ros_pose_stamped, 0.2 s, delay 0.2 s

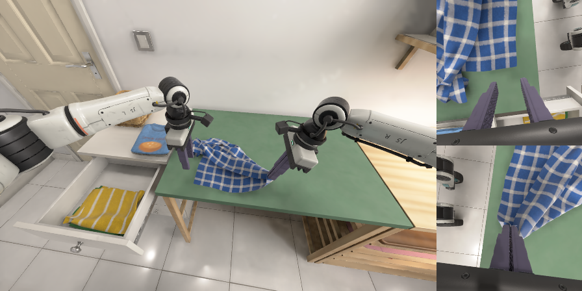R 460 -183 892, 3 25 -97, 99 -14 0, 2. L 518 109 897, 0 0 -100, -99 14 0, 43. Base. Head 0 45. Camera 151 0 1341, 71 0 -71, 0 -100 0
right_pose: {position: {x: 0.4600, y: -0.1831, z: 0.8916}, orientation: {x: -0.749, y: -0.650, z: -0.097, w: 0.086}}
right_gripper: {position: 0.0024}
left_pose: {position: {x: 0.5179, y: 0.1091, z: 0.8972}, orientation: {x: 0.656, y: -0.755, z: 0.000, w: 0.000}}
left_gripper: {position: 0.0427}
base: {forward: 0.0000, left: 0.0000, turn_left: 0.000}
head: {pan: 0.001, tilt: 0.787}

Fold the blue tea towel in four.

right_pose: {position: {x: 0.4602, y: -0.1833, z: 0.8915}, orientation: {x: -0.748, y: -0.651, z: -0.097, w: 0.086}}
right_gripper: {position: 0.0005}
left_pose: {position: {x: 0.5179, y: 0.1021, z: 0.8872}, orientation: {x: 0.656, y: -0.755, z: 0.001, w: 0.000}}
head: {pan: 0.001, tilt: 0.786}
